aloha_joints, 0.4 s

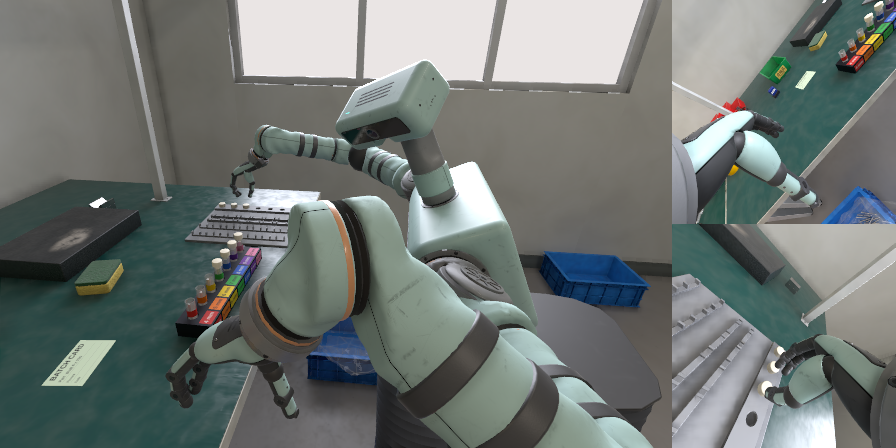R joints 88 77 -46 84 94 -84 57, 715 -356 68, 0 1 -100, 100 -6 0, 26, tips 12 20 104, 20 59 105, 6 59 105. L joints -44 74 108 128 140 -103 53, 355 433 194, 0 0 -100, -100 0 0, 81, tips 13 10 103, 18 -89 104, 3 -90 105. Torso joints 47. Base. Camera 224 648 494, 17 -88 -44, -98 -19 1
[-0.771, 1.288, 1.885, 2.236, 2.436, -1.801, 0.926, 1.00, 0.013, 0.010, 0.103, 0.018, -0.089, 0.104, 0.003, -0.090, 0.105, 1.541, 1.346, -0.794, 1.467, 1.641, -1.458, 0.991, 0.33, 0.012, 0.020, 0.104, 0.020, 0.059, 0.105, 0.006, 0.059, 0.105, 0.047, 0.000, 0.000, 0.000]

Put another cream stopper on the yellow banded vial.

[-0.771, 1.288, 1.885, 2.236, 2.436, -1.802, 0.926, 1.00, 0.013, 0.010, 0.103, 0.018, -0.089, 0.104, 0.003, -0.090, 0.105, 1.511, 1.344, -0.796, 1.452, 1.605, -1.420, 0.978, 0.33, 0.012, 0.020, 0.105, 0.020, 0.059, 0.105, 0.006, 0.059, 0.105, 0.047, 0.000, 0.000, 0.000]
